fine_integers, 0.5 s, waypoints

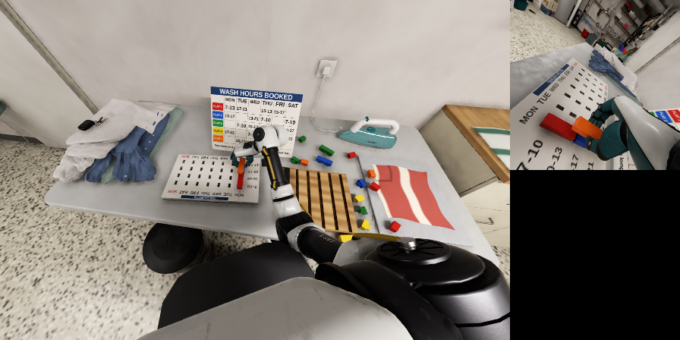R 535 -111 827, 10 11 -99, 43 89 14, 19, tips 14 30 124, 24 63 125, 6 63 125, -10 43 56, -22 41 51. Base. Head -17 52. Camera 87 -25 1419, 55 -18 -81, -30 -95 1
53461,-11063,82692,6879,29851,1966,1892,1439,2952,12404,2400,6342,12529,641,6347,12538,-1002,4333,5555,-2171,4147,5064,0,0,0,-3016,9015

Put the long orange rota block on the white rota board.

53452,-11075,82697,6884,29845,1979,393,1513,4552,11909,2280,5570,12309,562,5463,12159,-1016,4363,5534,-2128,4147,5063,2,2,1066,-3004,8993
